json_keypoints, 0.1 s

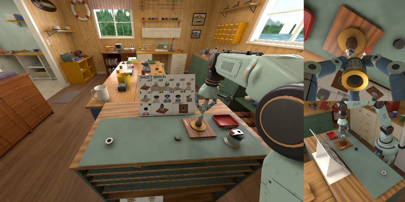R 499 -93 170, 1 -1 -100, -2 100 -1, 29, tips 0 -21 146, 20 11 146, -20 11 146. Base. Head -2 34. Camera 70 206 524, 82 -3 -57, -4 -100 0
{"arm": {"points": [497.1, -92.3, 289.7, 499.3, -117.7, 169.9, 498.1, -68.9, 169.5], "thumb": [0.0, -21.4, 146.1], "index": [20.2, 11.2, 146.1], "middle": [-19.8, 11.0, 145.8]}, "base": [0.0, 0.0, 0.000], "head": [-0.039, 0.602]}

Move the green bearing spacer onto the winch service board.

{"arm": {"points": [489.8, -45.4, 298.1, 491.3, -63.4, 178.3, 490.5, -29.2, 178.0], "thumb": [0.0, -13.2, 142.8], "index": [9.9, 5.2, 141.4], "middle": [-9.4, 5.3, 141.4]}, "base": [0.1, 0.0, 0.000]}
